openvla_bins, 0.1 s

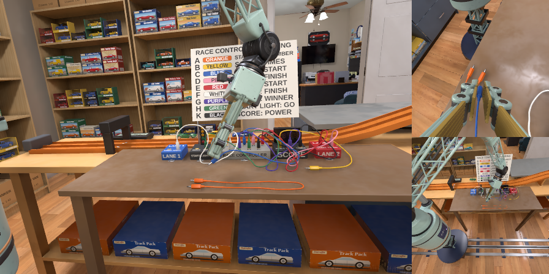R 28 39 708, -41 91 -7, -13 2 99, 11. Base. Camera 303, -7 -97 -25

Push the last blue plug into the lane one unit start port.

127 119 130 126 134 110 1 128 128 128
